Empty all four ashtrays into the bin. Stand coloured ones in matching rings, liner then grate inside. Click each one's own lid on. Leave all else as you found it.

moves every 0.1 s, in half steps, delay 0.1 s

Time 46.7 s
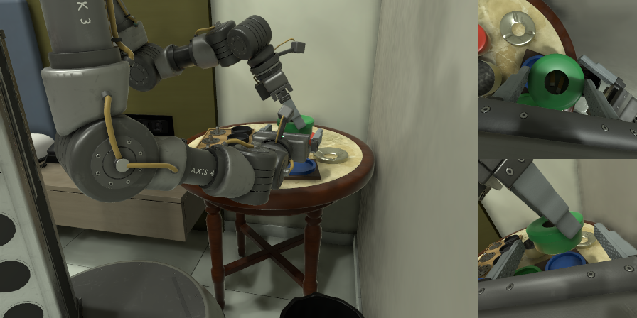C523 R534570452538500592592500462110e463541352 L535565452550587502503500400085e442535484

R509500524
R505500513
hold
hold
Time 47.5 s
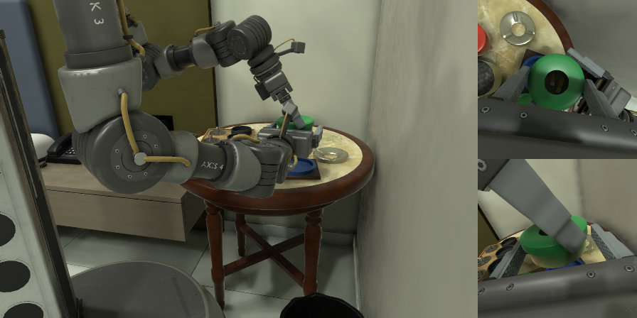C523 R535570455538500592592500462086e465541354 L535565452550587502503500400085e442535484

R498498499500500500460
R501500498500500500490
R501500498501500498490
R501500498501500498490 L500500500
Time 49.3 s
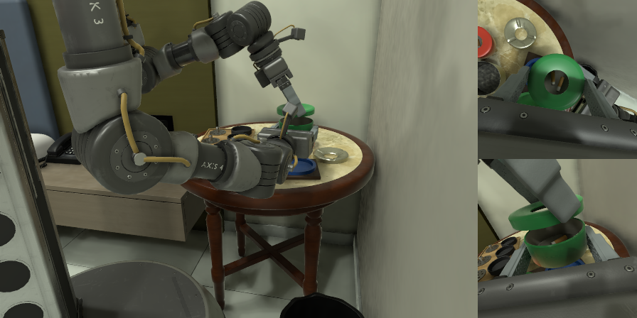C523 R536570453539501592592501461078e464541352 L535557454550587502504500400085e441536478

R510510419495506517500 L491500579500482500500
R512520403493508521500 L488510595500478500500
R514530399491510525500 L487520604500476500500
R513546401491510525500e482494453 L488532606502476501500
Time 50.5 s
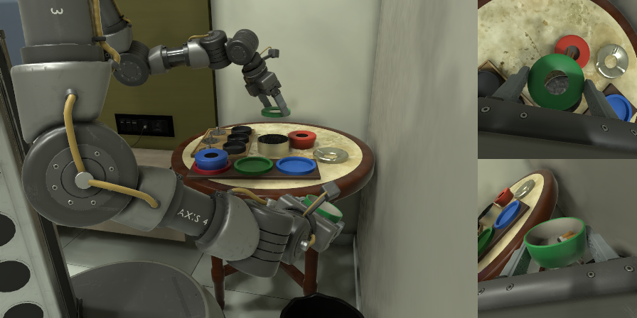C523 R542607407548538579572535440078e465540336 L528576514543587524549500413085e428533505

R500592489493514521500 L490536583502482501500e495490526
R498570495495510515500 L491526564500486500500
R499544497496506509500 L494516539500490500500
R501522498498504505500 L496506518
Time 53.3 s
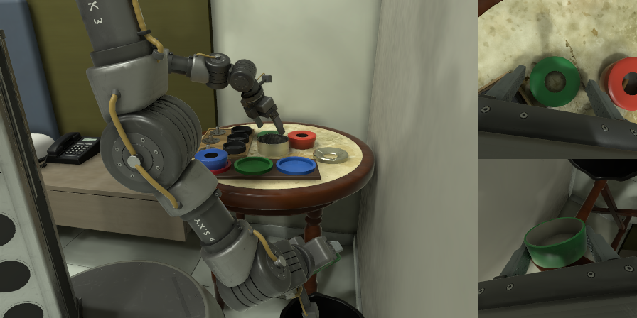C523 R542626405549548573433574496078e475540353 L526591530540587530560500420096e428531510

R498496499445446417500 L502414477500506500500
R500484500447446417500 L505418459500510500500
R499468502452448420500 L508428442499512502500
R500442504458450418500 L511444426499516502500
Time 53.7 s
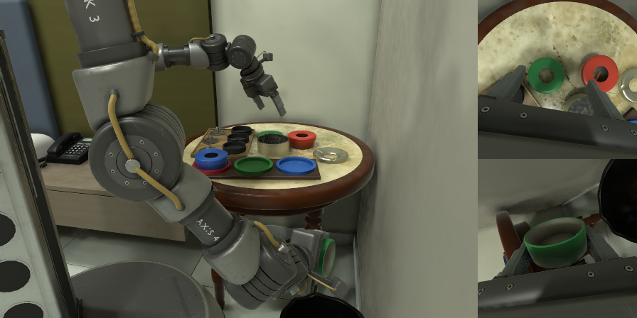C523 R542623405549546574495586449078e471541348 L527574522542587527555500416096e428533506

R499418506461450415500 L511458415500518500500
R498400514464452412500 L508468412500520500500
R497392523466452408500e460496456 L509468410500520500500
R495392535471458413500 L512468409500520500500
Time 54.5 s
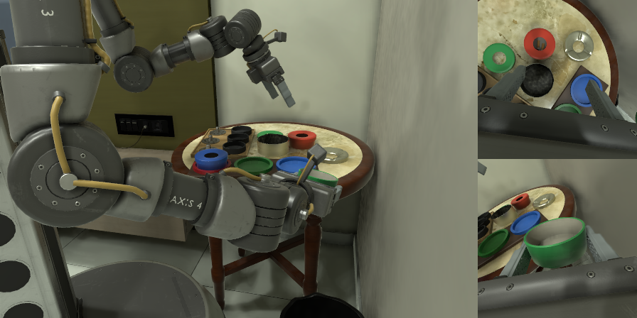C523 R540583419545523586588506452078e457540335 L532560485548587515528500404096e435536487

R491436590511490481500 L511478406497522501500
R488450597516492488500 L512484405497522501500
R486460601517492490500 L510490404500522500500
R486472601516492494500 L510496413500520500500
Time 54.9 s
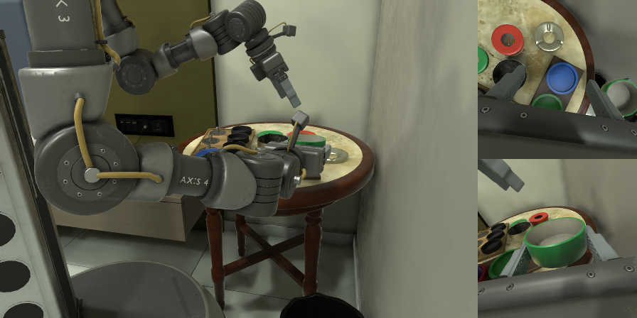C523 R537572439542509591591500458078e460541345 L534556465549587506513500401096e440536478

R488484591513494495500 L508500427500516500500
R489492569511496496500 L507500444500512500500
R492496542508496497500 L503498464500508500500
R496498520 L501498483
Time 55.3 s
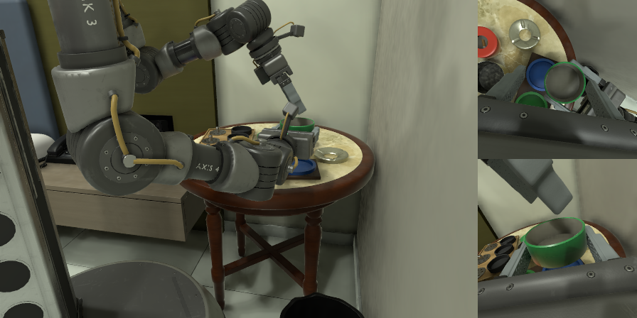C523 R535569455538500592592500462078e464541355 L535556453550587502504501400096e443535476

R499500506
hold
hold
L500512500
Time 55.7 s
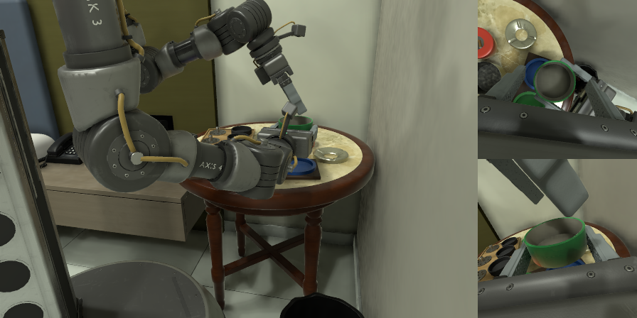C523 R535570455538500593593500462078e464541356 L535556452550587502503500400096e443535476

L499522497
L500532500
L500538500e492498538
L499536502e492498534
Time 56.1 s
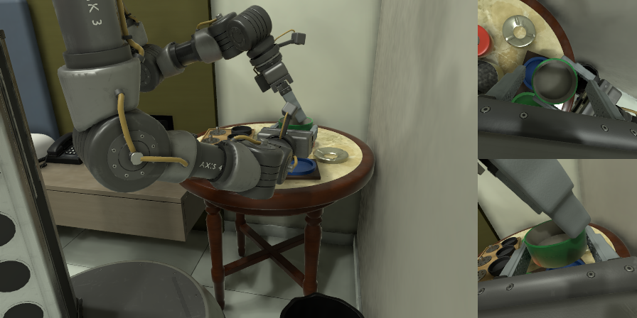C523 R535570455538500593593500462078e464541356 L535561452550587502503500400096e443535480

L498530499e496498524
L500518500e501496518
L499512502e501498512
L500506500e500500504
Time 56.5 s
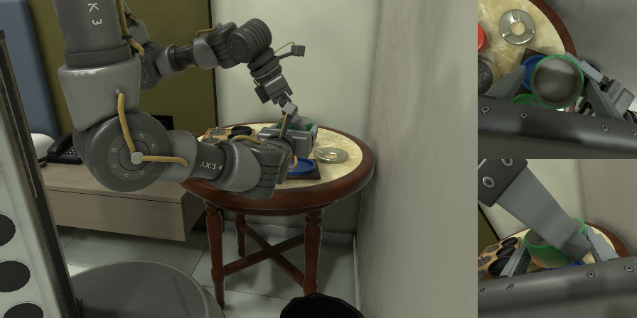C523 R535570455538500593593500462078e464541356 L535567452550587502503500400096e443534487

hold
hold
L500498500500500500460
L500498500500500500460
L500500500500500500460
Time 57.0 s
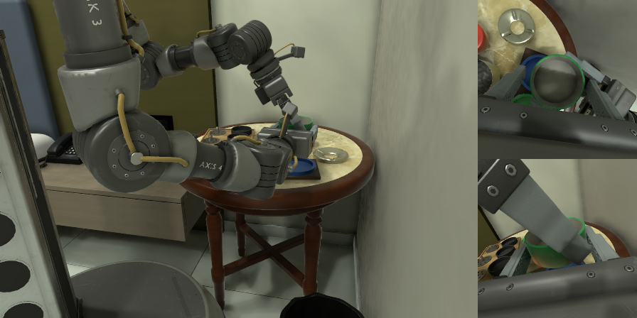C523 R535570455538500593593500462078e464541356 L535567452550587502503500400095e443534487

hold
L500500500500500500460
L500500500500500500490
R500500500500500500532 L500500500500500500490
L500500500500500500490
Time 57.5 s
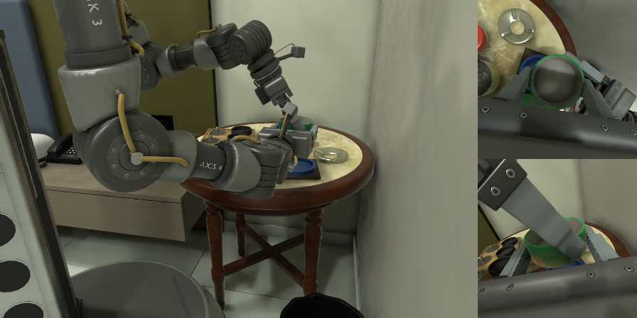C523 R535570455538500593593500462078e464541356 L535567452549587502503500400078e443534487

hold
L500498500
hold
hold
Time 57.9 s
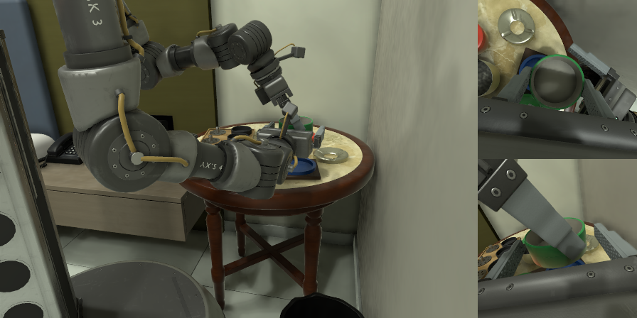C523 R535570455538500593593500462110e465541356 L535567452549587502503500400078e443534487

R499500497
R494500489
R490500474
R480498452
R472500431 L497500501
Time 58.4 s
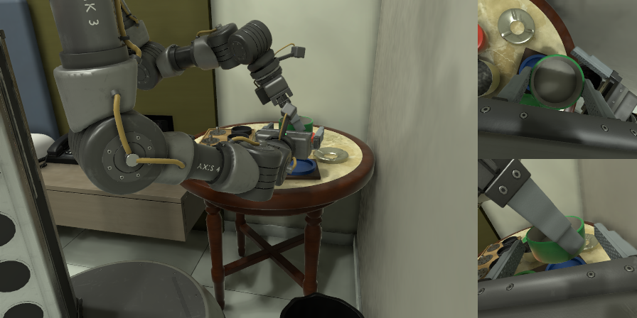C523 R534570452538500593593500462110e461541351 L535567452549587502503500400078e443534487

R466500415 L489502504
R460500408e448490433 L481508509500498500500
R463498411 L464518517500494500500
R466498424 L447526527500492500500
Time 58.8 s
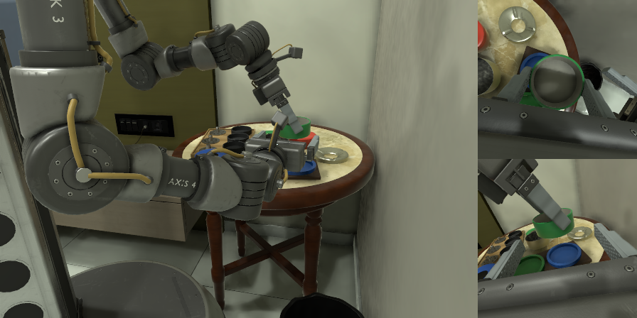C523 R526570434538500593593500462110e451540338 L533569453549587502504500400078e439535490

R476498446 L433532534500490500500
R486500463 L427534538500490500500
R494500484 L430534535500490500500
L441530531500492500500
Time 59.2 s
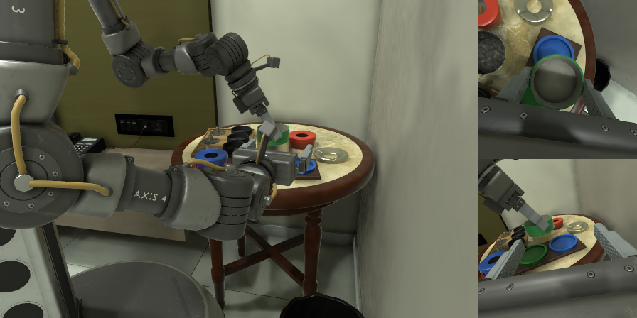C523 R522569423538500593593500462110e448538331 L519575460549587506511500401078e428533504

R500500500 L458522521500494500500
L472514514
L486506507500498500500
hold
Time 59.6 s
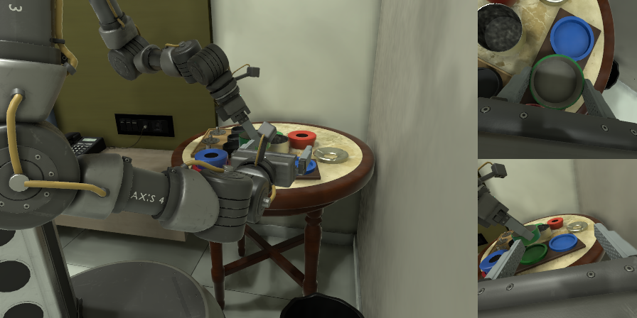C523 R522569423538500593593500462110e448538331 L510579464549587508515500401078e425531512

hold
hold
L501510498
L501522498
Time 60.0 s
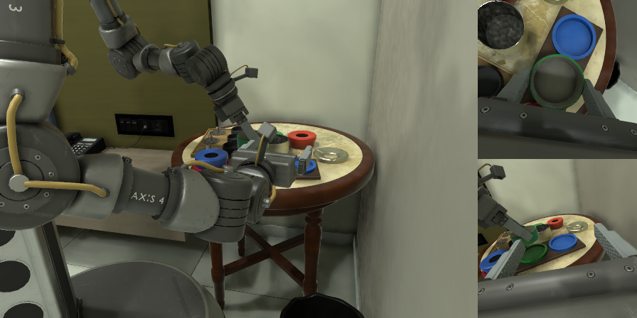C523 R522569423538500593593500462110e448538331 L510580464549587508516500401078e426530512

L500534500
L500540500
L500538500
L500532500
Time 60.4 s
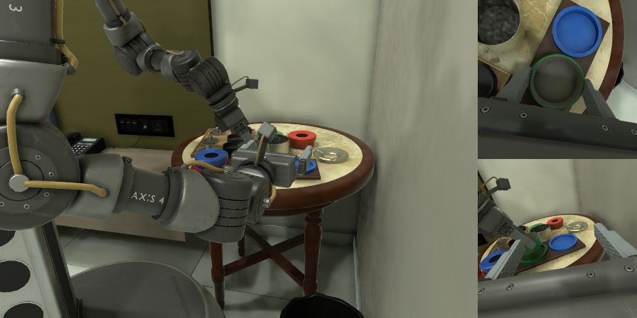C523 R522569423538500593593500462110e448538331 L510588464549587508516500401078e430528515

L499526502e500502496
L500520500
L498514499
L498508499500500500512
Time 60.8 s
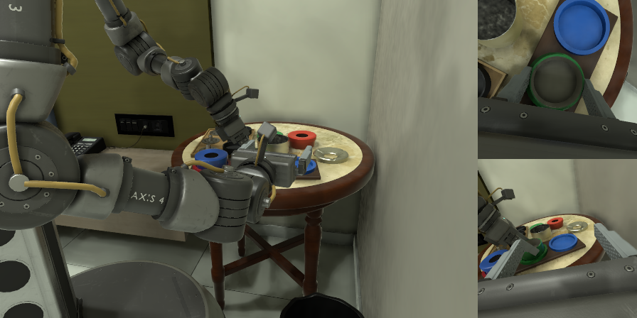C523 R522569423538500593593500462110e448538331 L510593464549587508516500401078e430528514

L500504500
hold
hold
L500496500
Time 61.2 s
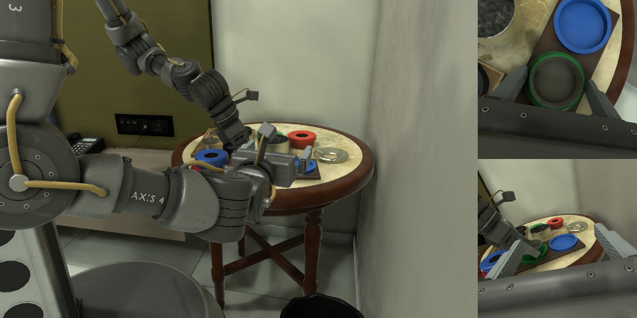C523 R522569423538500593593500462110e448538331 L510593464549587508516500401090e430528514

L500484500
L498468499
L493442501500498500500
L481426503500494500510
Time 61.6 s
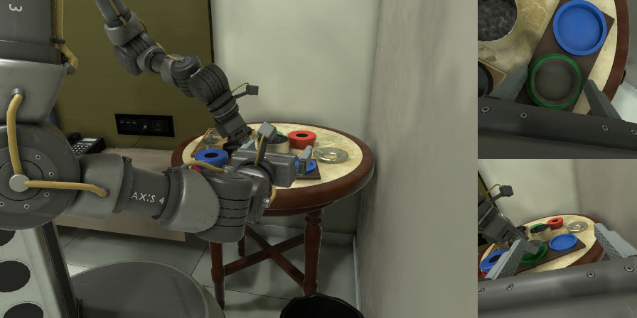C523 R522569423538500593593500462110e448538331 L510587464549587508516500401090e428529514

L449444506500488500500
L414476506500480500500
L398502508500478500500
L402516514500478500500e586424568
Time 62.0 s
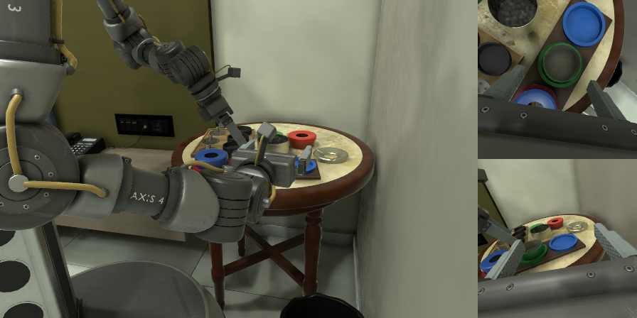C523 R522569423538500593593500462110e448538331 L495579465548587513527499404100e433520526

L424518514501482503500e563448535
L448512510501488503500e536474512
L468510503499494502500e510492502
hold
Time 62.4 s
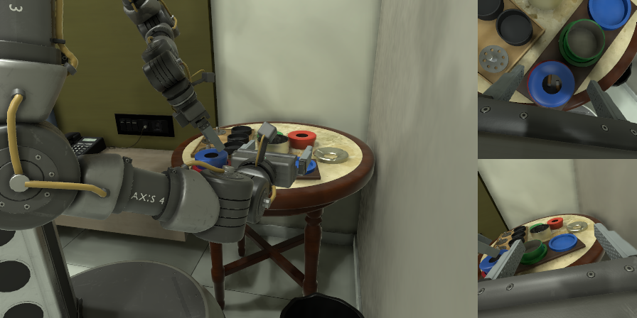C523 R522569423538500593593500462110e448538331 L483582467547587518536500407100e443512530

hold
hold
R500500500 L497514501
L497526501
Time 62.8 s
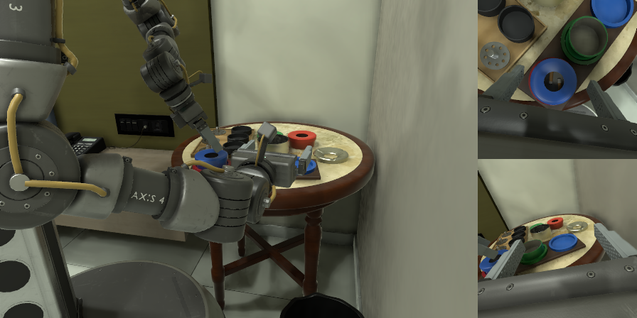C523 R522569423538500593593500462110e448538331 L483583467546587518536500407100e443512530

L499534502
L500534500
L499528502
L500518500
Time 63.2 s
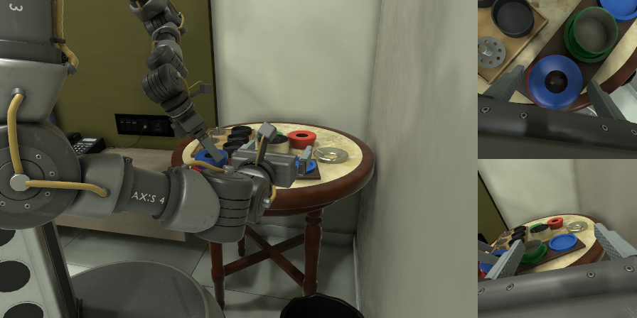C523 R522570423538500593593500462110e448538331 L483590467547587518536500407100e450510528

hold
hold
hold
L500500500500500500460
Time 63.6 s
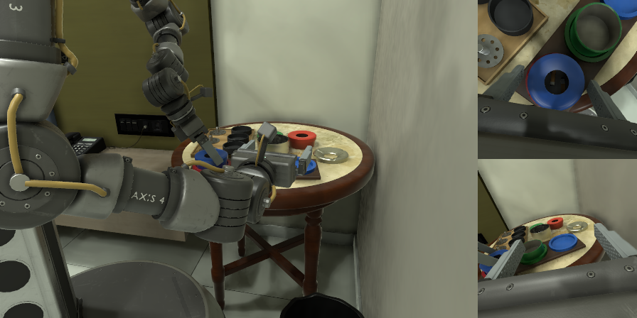C523 R522570423538500593593500462110e448538331 L483591467546587518536500407100e450511528

L500500500500500500460
L500500500500500500460
L500500500500500500460
L500498500500500500490
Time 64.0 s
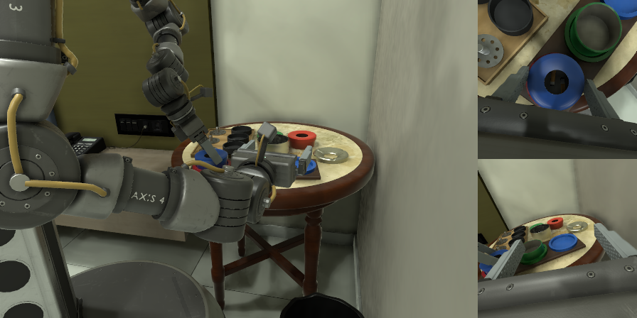C523 R522570423538500593593500462110e448538331 L483591467546587518536500407086e450511528

L500488500500500500490
L500472500500500500490
L503446497
L514426493500502500500e434526510
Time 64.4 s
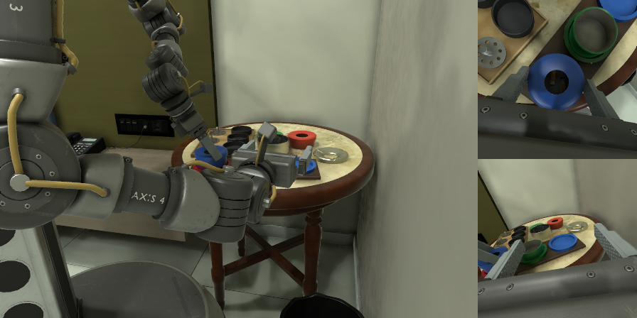C523 R522570423538500593593500462110e448538331 L483585467546587518536500407086e444512530

L539422487500508500500e423542490
L565430481501512498500e432556461
L587444475501516498500e449564433
L598458471501518498500e470564410
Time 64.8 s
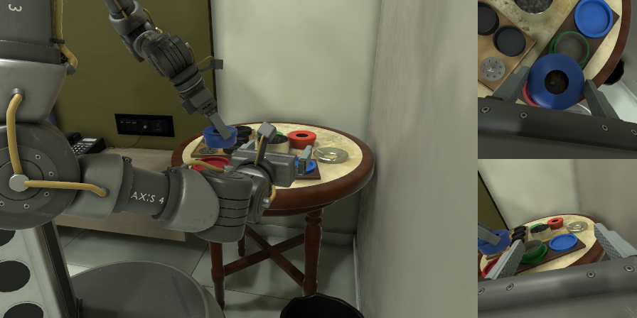C523 R522569423538500593593500462110e448538331 L495571464547587514529500404086e428525522

L601472470501518498500
L605480470499518497500
L605486470499520497500
R501500503 L601488470501520498500
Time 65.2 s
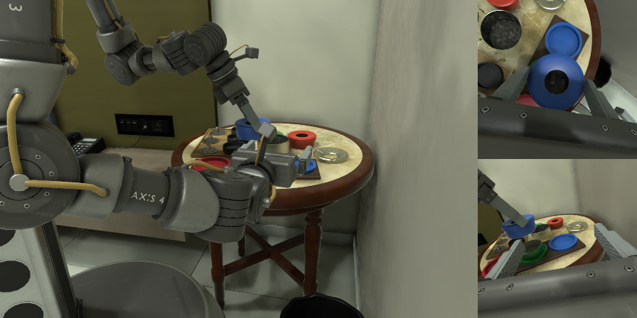C523 R522570423538500593593500462110e448538331 L513567459548587508518500402086e426534504

R504500511 L598488471501518498500
R509500524 L587488471499516497500
R519500546 L564490478499512497500
R527500567 L544492484501508498500
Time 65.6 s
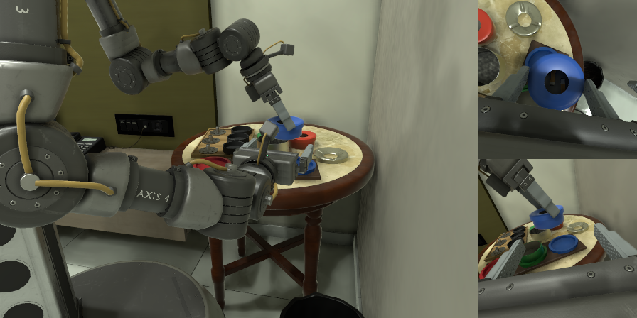C523 R524570428538500593593500462110e450539335 L532566453549587502505500400086e436536483

R533498583 L524494491
R534500585
R533498578
R525500566
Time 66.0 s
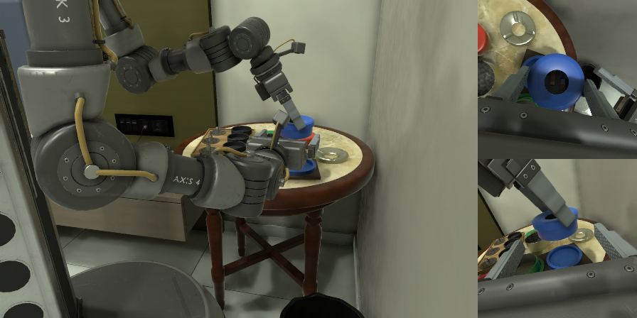C523 R531569445538499593593500462110e459541348 L535565452550587502503500400086e439536482

R520500553
R516500542
R511500529
R507500518
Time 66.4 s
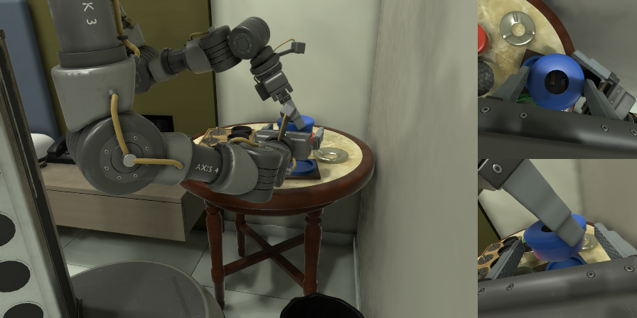C523 R535570454538500593593500462110e464541355 L535565452550587502503500400086e439536482

R503500508
hold
hold
R501500498500502500460
R501500498500500500460
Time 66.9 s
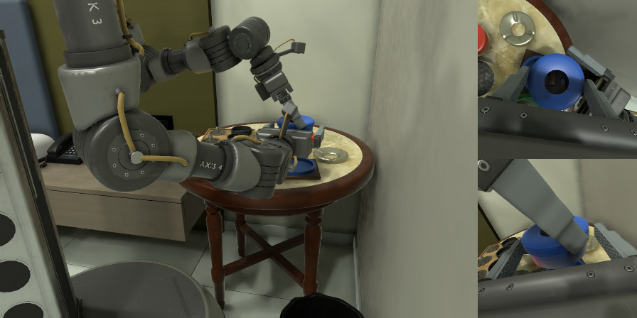C523 R535570455538500593593500462110e464541356 L535565452550587502503500400086e439536482

R500500500500500500460
R500500500500500500460
R500500500500500500460
R500500500500500500460
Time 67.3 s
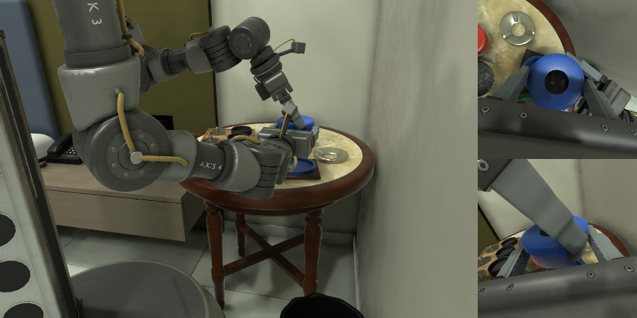C523 R535570455538500592592500462080e464541356 L535565452550587502503500400086e439536482

R500500500500500500490
R500500500500500500490
R500498500500500500490
hold
hold
R500500500
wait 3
L500496500
L500492500
L500484500
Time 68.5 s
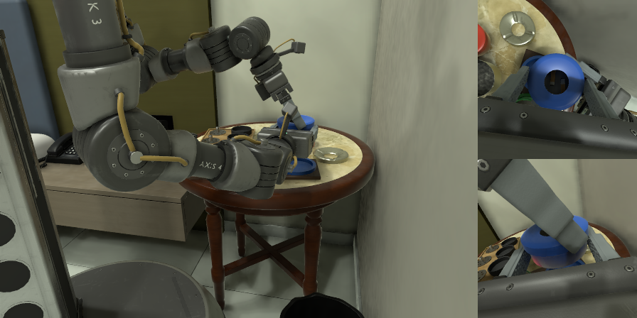C523 R535569455538500592592500462079e464541356 L535565452550587502503500400086e439536482

L498476499
L498468499
R499498497 L499468502
R502500486498502504500 L502476514500498500500
